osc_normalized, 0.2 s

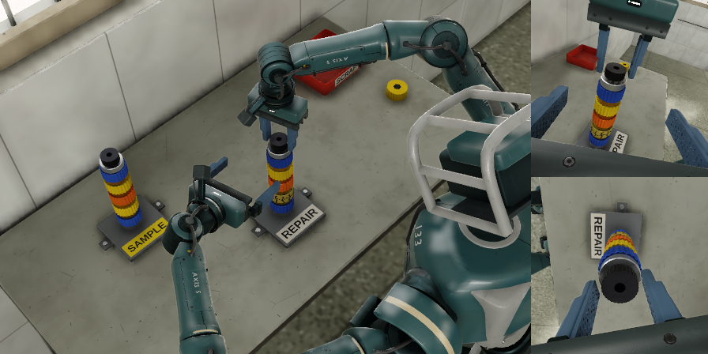R 481 -3 259, 0 0 -100, 99 15 0, 48. L 460 122 281, 10 -96 -27, -99 -11 1, 110. Base. Camera -141 746 1375, 41 -46 -79, -78 -62 -4

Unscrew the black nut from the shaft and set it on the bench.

[-0.003, 0.000, 0.001, 0.002, -0.006, -0.492, 0.13, 0.000, 0.000, 0.000, 0.000, 0.000, 0.000, -1.00, 0.000, 0.000, 0.000]
